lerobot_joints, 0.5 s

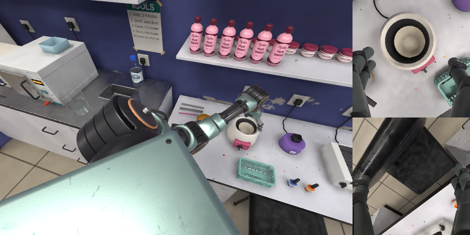R joints 25 0 85 0 -110 -90, 544 -237 969, 0 0 -100, 0 100 0, 126, tips 0 -75 146, 12 74 147, -12 74 147. L joints 33 12 72 8 -83 92, 667 349 987, 37 7 -93, 11 -99 -4, 118, tips 0 69 146, 12 -66 148, -12 -66 148. Torso joints 853. Camera 90 69 1611, 29 58 -76, 89 -46 0
{"right_j1.pos": 25.3, "right_j2.pos": 0.0, "right_j3.pos": 84.6, "right_j4.pos": -0.1, "right_j5.pos": -109.9, "right_j6.pos": -90.1, "right_grip.pos": 100, "right_thumb_x.pos": 0.0, "right_thumb_y.pos": -74.9, "right_thumb_z.pos": 145.6, "right_index_x.pos": 11.5, "right_index_y.pos": 73.6, "right_index_z.pos": 146.7, "right_middle_x.pos": -11.5, "right_middle_y.pos": 73.6, "right_middle_z.pos": 146.7, "left_j1.pos": 32.7, "left_j2.pos": 12.0, "left_j3.pos": 71.6, "left_j4.pos": 7.6, "left_j5.pos": -82.5, "left_j6.pos": 91.7, "left_grip.pos": 93, "left_thumb_x.pos": 0.0, "left_thumb_y.pos": 68.9, "left_thumb_z.pos": 146.1, "left_index_x.pos": 11.5, "left_index_y.pos": -65.6, "left_index_z.pos": 147.5, "left_middle_x.pos": -11.5, "left_middle_y.pos": -66.4, "left_middle_z.pos": 147.6, "t1.pos": 853.4}

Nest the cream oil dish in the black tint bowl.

{"right_j1.pos": 25.4, "right_j2.pos": 0.0, "right_j3.pos": 84.5, "right_j4.pos": -0.1, "right_j5.pos": -109.8, "right_j6.pos": -90.1, "right_grip.pos": 100, "right_thumb_x.pos": 0.0, "right_thumb_y.pos": -74.9, "right_thumb_z.pos": 145.6, "right_index_x.pos": 11.5, "right_index_y.pos": 73.6, "right_index_z.pos": 146.8, "right_middle_x.pos": -11.5, "right_middle_y.pos": 73.6, "right_middle_z.pos": 146.8, "left_j1.pos": 31.3, "left_j2.pos": 13.8, "left_j3.pos": 75.7, "left_j4.pos": 10.6, "left_j5.pos": -85.3, "left_j6.pos": 93.8, "left_grip.pos": 100, "left_thumb_x.pos": 0.0, "left_thumb_y.pos": 75.3, "left_thumb_z.pos": 145.5, "left_index_x.pos": 11.5, "left_index_y.pos": -73.8, "left_index_z.pos": 146.5, "left_middle_x.pos": -11.5, "left_middle_y.pos": -74.1, "left_middle_z.pos": 146.6, "t1.pos": 853.4}
